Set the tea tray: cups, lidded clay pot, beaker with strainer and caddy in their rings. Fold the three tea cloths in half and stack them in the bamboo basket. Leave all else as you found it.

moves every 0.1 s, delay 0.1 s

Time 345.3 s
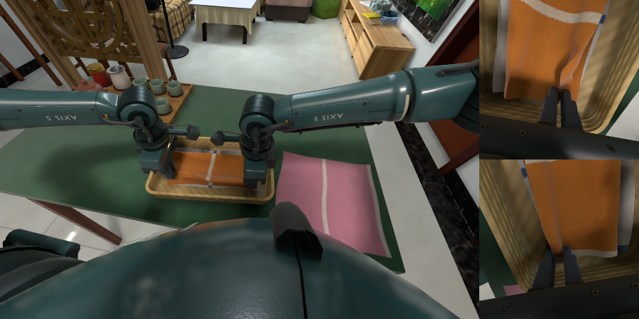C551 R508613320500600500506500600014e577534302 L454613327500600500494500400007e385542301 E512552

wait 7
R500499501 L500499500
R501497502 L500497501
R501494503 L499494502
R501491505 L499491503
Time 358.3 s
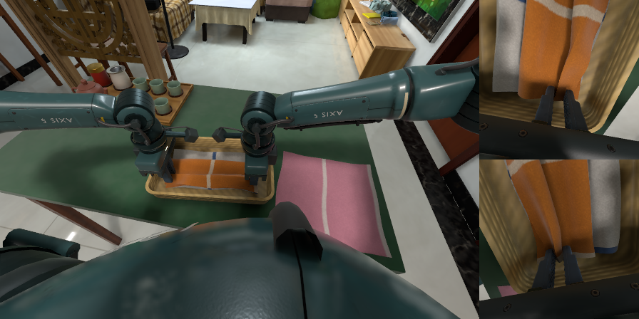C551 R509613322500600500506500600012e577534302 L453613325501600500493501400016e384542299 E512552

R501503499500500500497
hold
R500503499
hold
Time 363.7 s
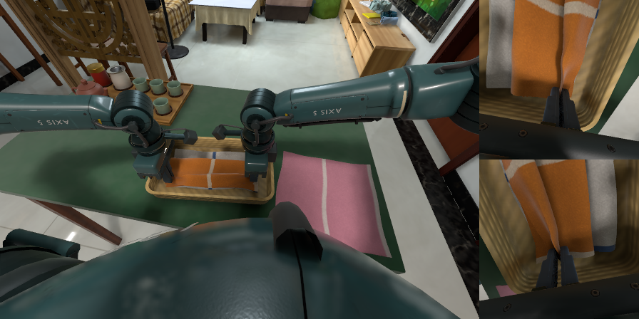C551 R509612324500600500506500600006e577534302 L453613323500600500493500400003e384542299 E512552

R501492503 L501490505500499501500
R501488504500500500497 L501487507
R501486505 L500485509
R501485505 L500485509
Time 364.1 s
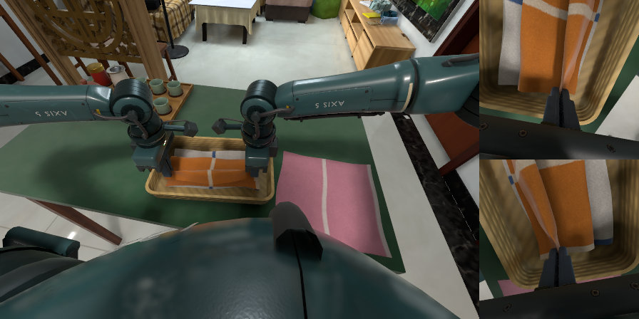C551 R509608325500600500506500600002e577532302 L453608325500600500494500400003e384541299 E512552

R500485505 L501485510e502492504
R500486505500500500507 L501485510e503492503
R500486505 L501485509e503493502
R500485505 L500485509
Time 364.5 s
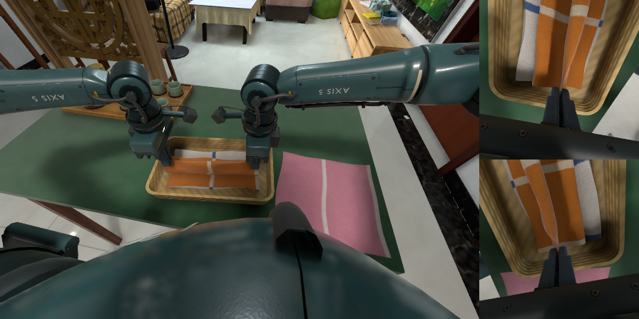C551 R509602327500600500506500600003e577529301 L453601330500600500494500400003e385538301 E512552

R500484505 L500485508
R500484504 L500484506
R501484504 L501484504
R501484504 L501484503
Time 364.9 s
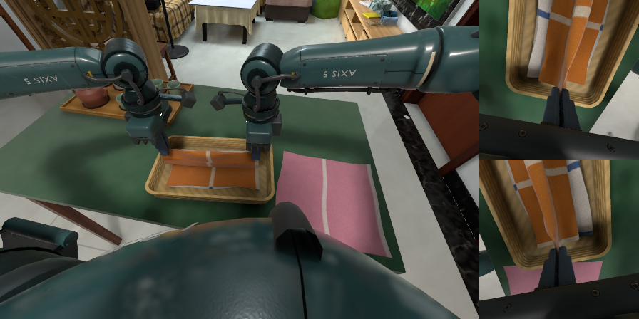C551 R509595329500600500506500600003e577526301 L453595332500600500494500400003e386536301 E512552

R500484504 L500484504
R500484503 L500484504
R500484504 L501484504
R500485503 L500486503
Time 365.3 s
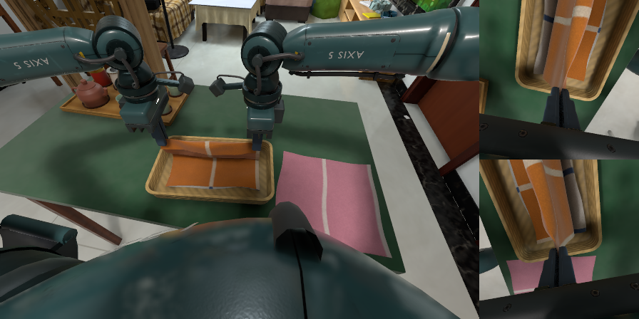C551 R509588330500600500506500600003e577523300 L454588334500600500494500400003e386534302 E512552

R500488503 L500488503
R500491502e498492499 L500491502
R500495501 L500495501
R500498501 L500498501
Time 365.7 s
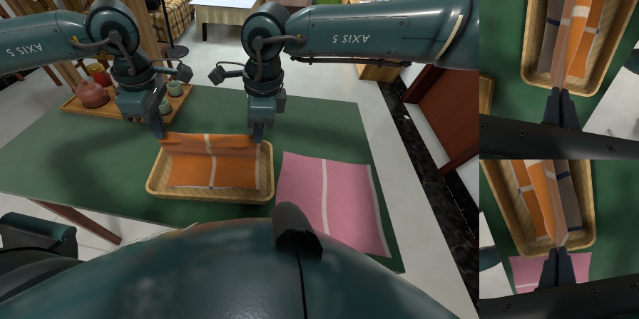C551 R510584331500600500506500600003e577520300 L454583335500600500494500400003e387533302 E512552

hold
R500500500
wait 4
R500498499 L500498498
R500496497 L500496497
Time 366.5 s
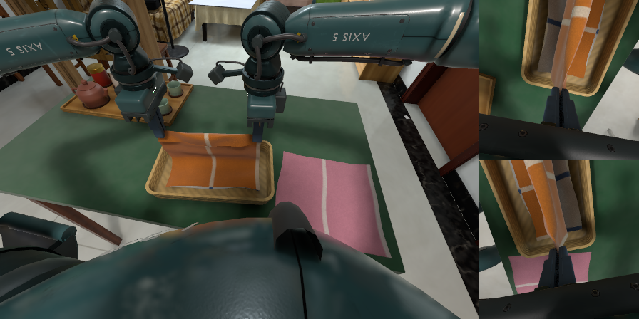C551 R509584332500600500506500600003e577520299 L454583335500600500494500400003e387533302 E512552

R500492494 L500492495
R500489492 L499489492
R499486490 L499486490
R499484489 L499485488499501500500
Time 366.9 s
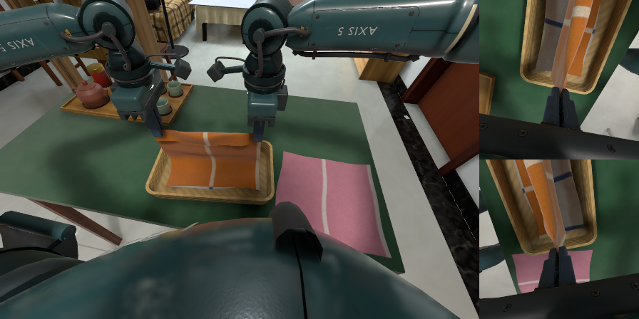C551 R509580329500600500506500600003e578517298 L453580332500600500494500400003e386531301 E512552

R499484488 L499485488
R499483488 L499484488
R499484487 L499484488500500500500
R499484488 L500484488
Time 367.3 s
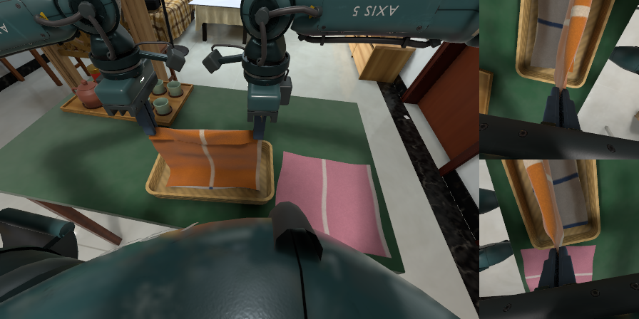C551 R509574324500600500506500600003e579514297 L453574328500600500493500400003e385530300 E512552

R499484488 L500484488
R499483489 L499484489
R499482490 L499483490
R500482492 L499482492
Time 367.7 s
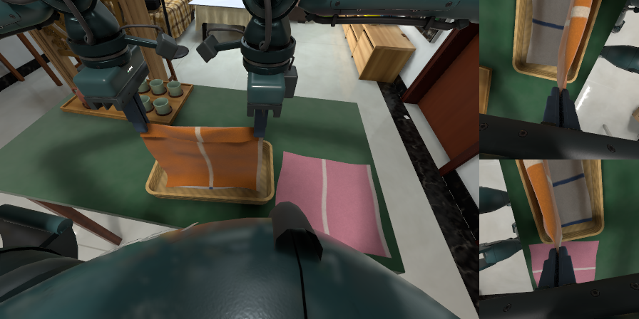C551 R509567319500600500506500600003e580510295 L453567323500600500493500400003e384528298 E512552

R500481495 L500480495e500490498
R499480498 L500480497
R500480499 L500480499
R500480500 L500480500
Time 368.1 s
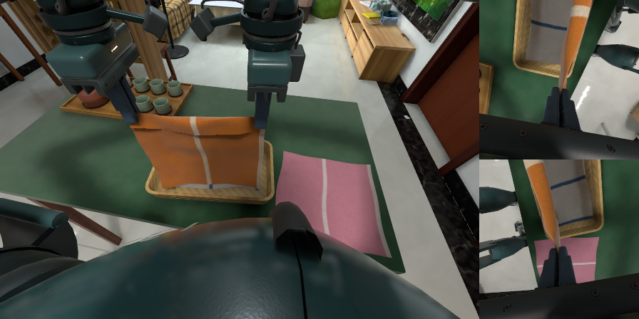C551 R508558317500600500506500600003e580506294 L453558320500600500493500400003e384524298 E512552

R500482500 L501482501
R500485500501500500500 L501485500
R500489500 L500489500
R500493500 L499493500
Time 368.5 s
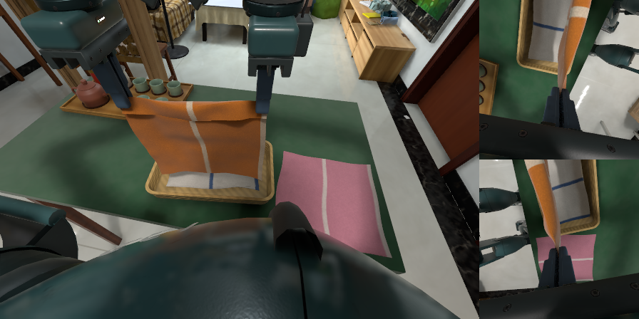C551 R508551317500600500506500600003e579503292 L453551320500600500493500400003e386522299 E512552

hold
hold
hold
hold
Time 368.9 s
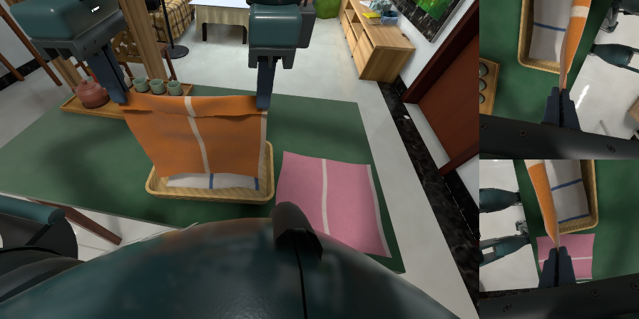C551 R508549317500600501506499600003e579502292 L453549320500600500493500400003e386521299 E512552

B500502500
B500507500
L500500500 B500512500
L499500500500500499500 B500516500
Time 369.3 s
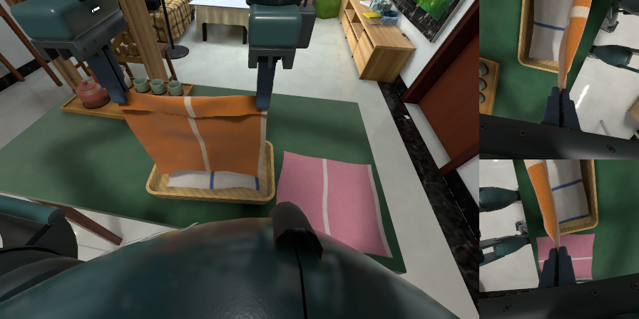C551 R508549317500600501506499600003e578503292 L452549320500600500493500400003e386521299 E512552

L500500500 B500520500
B500525501
B500529501
B500531500
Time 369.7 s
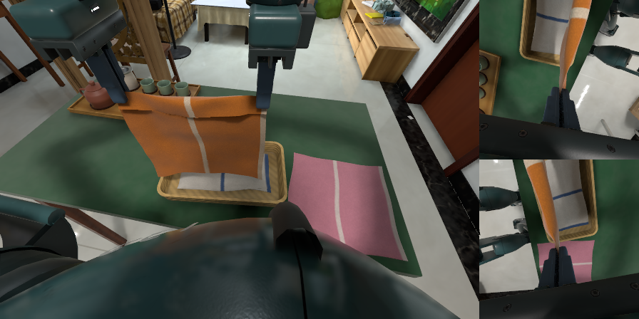C553 R509548315500600501506499600003e580501290 L454547318500600500494500400003e387520296 E512552

B500533500
B499535500
B499538501
B500539501
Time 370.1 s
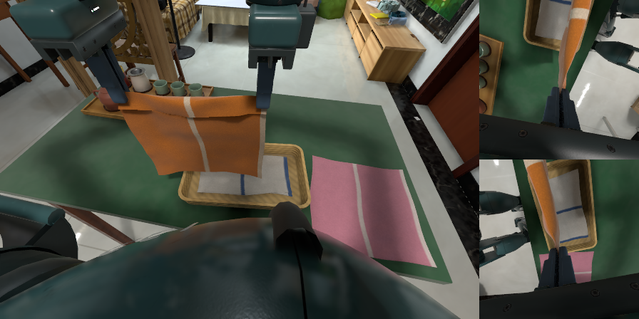C552 R507548314500600501506499600003e577501290 L451548317500600500494500400003e385520295 E512552

B500539501
B500538500
B500537500
B500536500
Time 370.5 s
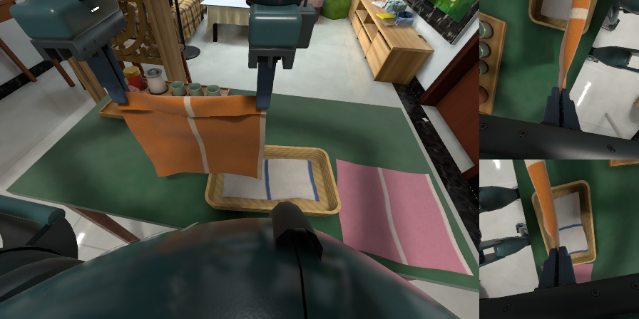C552 R508547315500600501506499600003e578501290 L452547318500600500494500400003e386519296 E512552

B500534501
B500532501
B500529500
B499526500
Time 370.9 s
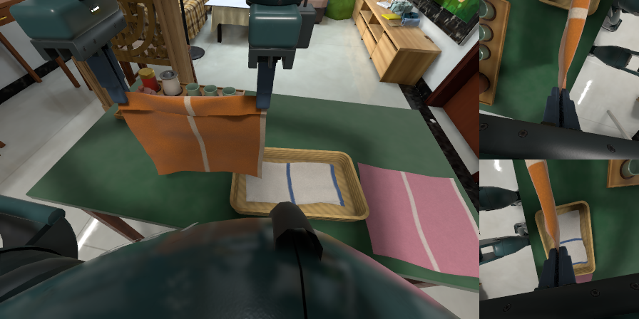C552 R510546316500600501506499600003e580500291 L454546320500600500493500400003e388518298 E512552

B499522500
B500517500
B500513500
B500509500
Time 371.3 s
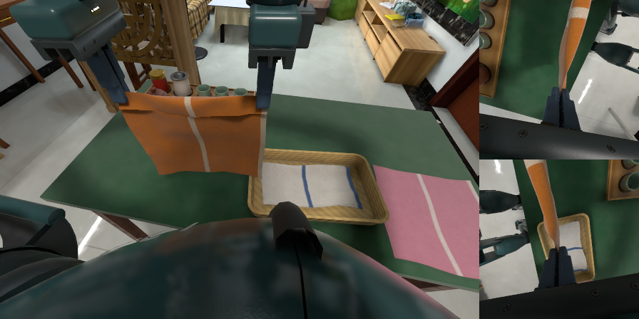C552 R509544312500600501506499600003e579498287 L453544316501600500494500400003e387516294 E512552

hold
hold
hold
hold
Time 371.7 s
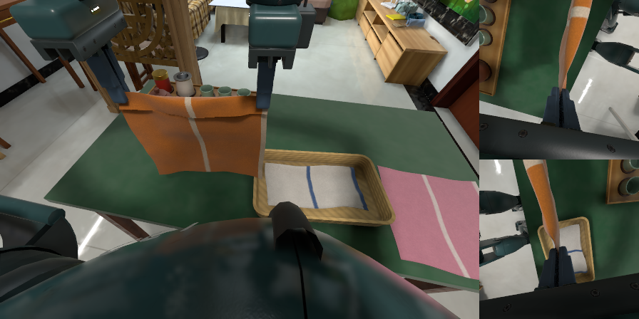C552 R511550316500600501506499600003e582503291 L456550319500600500494500400003e389522298 E512552

hold
R499500502 L499500503
R497501506 L497500507
R494501511500501500500 L494501514500501500500
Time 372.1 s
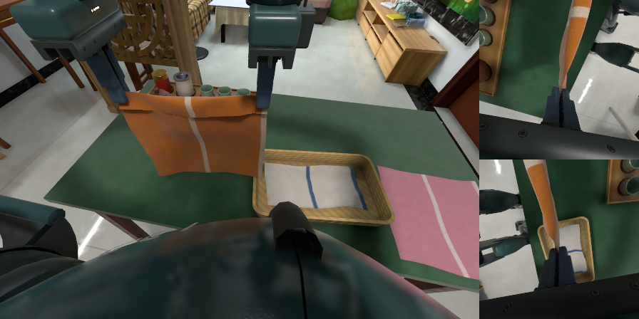C552 R511550316500600501506499600003e581503291 L455550320500600500494500400003e389522298 E512552

R491501516500502500500 L491502520500502500500
R489502520500503500500 L489502525500502500500
R488503523500503500500 L487502528501503500500
R487502524 L487502529501503500500
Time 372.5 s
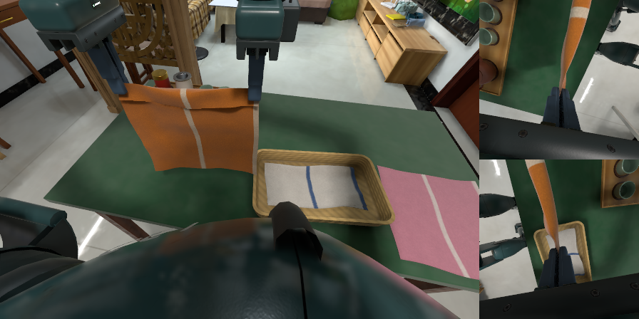C552 R507550323500600500508500600003e576505293 L452550328501600499492499400003e389524298 E512552

R487502525500502500500 L487502529501503501500
R489503525500503500500 L490503529
R491505526500503500500 L492505529501502500500
R495508525501503500500 L497507529500503500500
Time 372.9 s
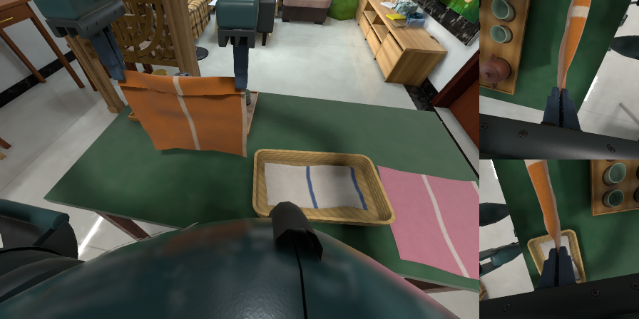C552 R502551333500600500512500599003e567507296 L447551340500600500488500401003e390525300 E512552

R499510523501503500500 L500509529500503500500
R502510522501503501500 L503511529501503500500e511499511
R502510521500503501500 L503511529501503500500e511498510
R501510520500503500500 L502511526501503500500
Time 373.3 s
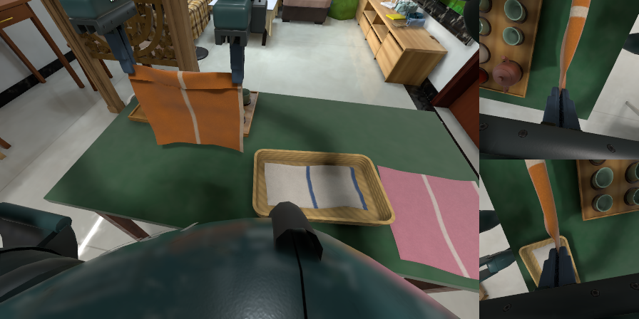C552 R501555343500600500516500599003e561511298 L446555352500600500484500401003e394525305 E512552

R501512518 L502512523
R501513513501501500500 L501513515500501500500
R500513507501501500500 L501512507500501500500
R500513501 L500512501
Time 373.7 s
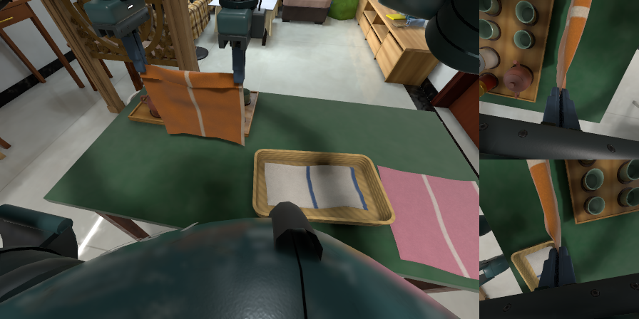C552 R502560350500600500519500598003e556515300 L447560361500600500481500402003e398526308 E512552

R499512497 L499511498
R499510494 L499510494
R498509491 L499509490
R498509489 L498509489
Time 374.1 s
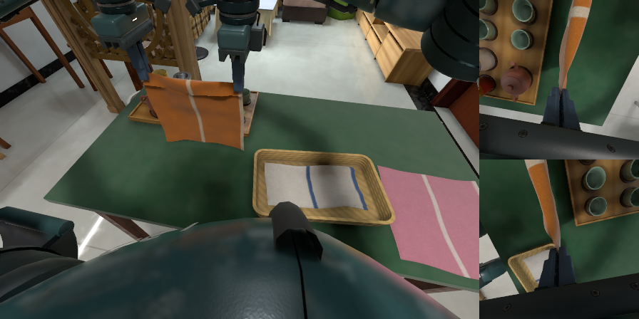C552 R501565349500600501520499598003e559517300 L447565360500600500480500402003e396528307 E512552

R498510488 L497511488
R498512488 L497512488
R497513487 L497513487
R497513487 L497513487
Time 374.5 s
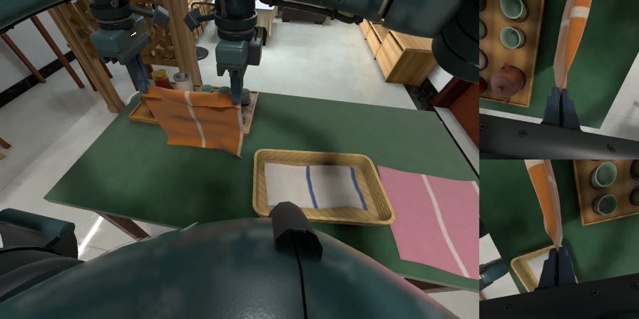C552 R500569345500600500520500598003e561517301 L446569356500600500480500402003e393530305 E512552

R497513486 L497513486
R497513486 L498513485
R497514485 L497514485
R497514485 L497514485
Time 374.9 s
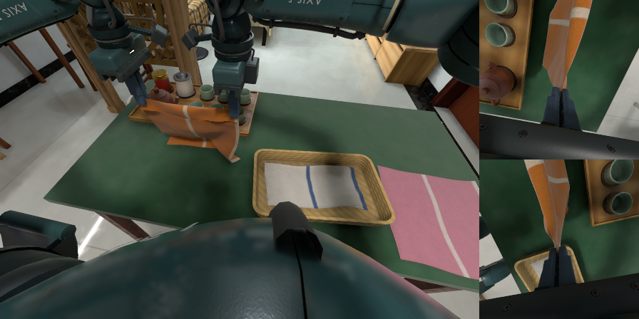C552 R499576338500600501520499598003e565519301 L444576349500600500480500402003e388533300 E512552

R497514485 L497514485
R497514485 L497514485
R497514485 L497514485
R497514485e502500500 L497514485
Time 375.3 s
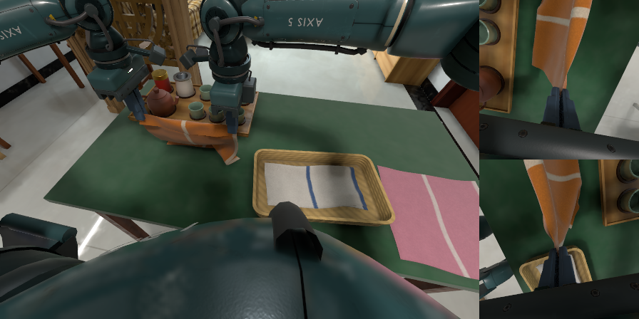C552 R498581333500600500520500598003e566520301 L443581344500600500480500402003e386535297 E512552

R497514485 L497514485
R497513485 L497514485
R497514486 L497514485
R497514486 L497514485
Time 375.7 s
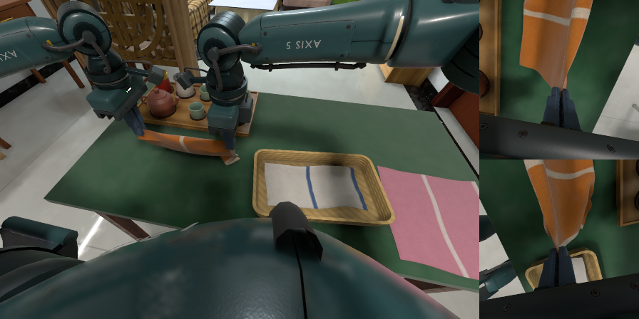C552 R497587326500600500520500598003e567521301 L442587338500600500480500402003e382537292 E512552

R497514485 L497514485
R497514485 L496514485
R497514485 L497514485
R497514485 L497514485
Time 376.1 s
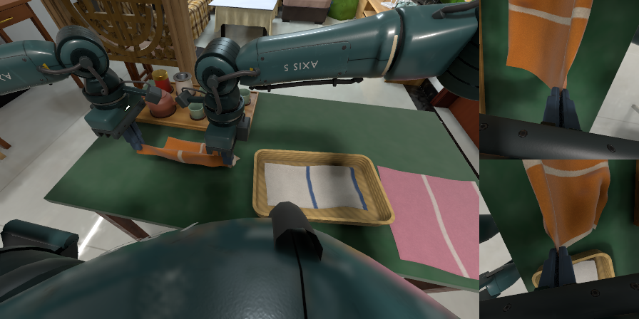C552 R495594320500600500520500598003e566524302 L440594330500600500480500402003e379539287 E512552

R497514485 L497514485
R496514485 L497514485
R496513485 L497514485
R497513485 L497514485
